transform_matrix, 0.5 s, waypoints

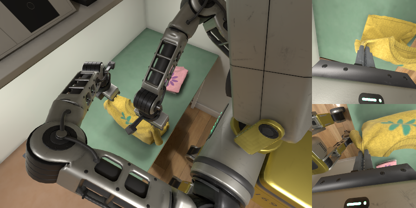R 298 33 1017, 1 -13 -99, 100 4 0, 4. L 531 43 1016, 15 -11 -98, -99 -5 -14, 4. Base. Camera 137 228 1595, 31 -41 -86, -81 -58 -2
right matrix: -0.037 0.999 0.006 0.298 0.991 0.038 -0.131 0.033 -0.131 0.001 -0.991 1.017; gripper: 0.004
left matrix: 0.035 -0.988 0.148 0.531 -0.992 -0.052 -0.115 0.043 0.121 -0.143 -0.982 1.016; gripper: 0.004
base: 0.000 0.000 0.000

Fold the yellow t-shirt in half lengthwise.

right matrix: -0.038 0.999 0.005 0.298 0.991 0.038 -0.131 0.033 -0.131 0.000 -0.991 1.017; gripper: 0.000
left matrix: 0.034 -0.988 0.152 0.531 -0.992 -0.052 -0.117 0.042 0.124 -0.147 -0.981 1.017; gripper: 0.000
